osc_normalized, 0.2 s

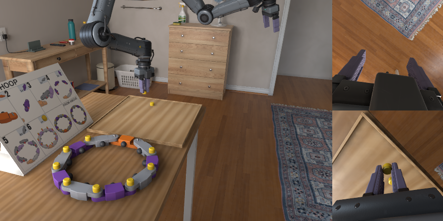R 91 -116 72, 0 0 -100, 48 88 0, 21. L 639 355 386, 21 28 -94, 57 -81 -11, 94. Base. Camera 762 -1337 561, -37 84 -40, 91 41 2

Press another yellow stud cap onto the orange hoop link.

[0.102, -0.206, 0.057, 0.000, 0.000, 0.000, 1.00, 0.000, 0.000, 0.000, 0.000, 0.000, 0.000, -1.00, 0.000, 0.000, 0.000]
